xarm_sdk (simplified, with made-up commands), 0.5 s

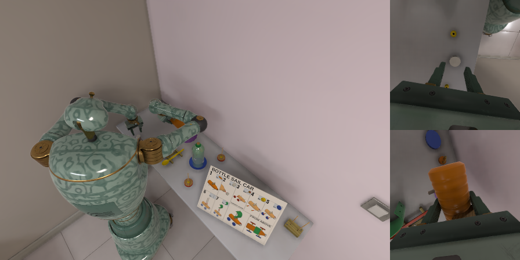R 482 -315 182, 30 -46 -84, 47 -69 55, 64. L 473 -40 60, 0 0 -100, -52 85 1, 46. Base. Camera -510 -426 1230, 65 -2 -76, -3 -100 0
right.set_servo_cartesian([481.8, -314.8, 181.9, 146.7, 0.8, 34.0])
right.set_gripper_position(498)
left.set_servo_cartesian([473.1, -39.8, 60.1, 179.7, -0.1, -148.6])
left.set_gripper_position(352)
base.move(0.0, 0.0, 0.0)

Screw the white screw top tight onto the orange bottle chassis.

right.set_servo_cartesian([481.0, -315.0, 181.9, 146.7, 0.9, 34.0])
right.set_gripper_position(477)
left.set_servo_cartesian([472.6, -40.6, 53.3, 179.9, 0.0, -148.7])
base.move(0.0, -0.1, 0.0)
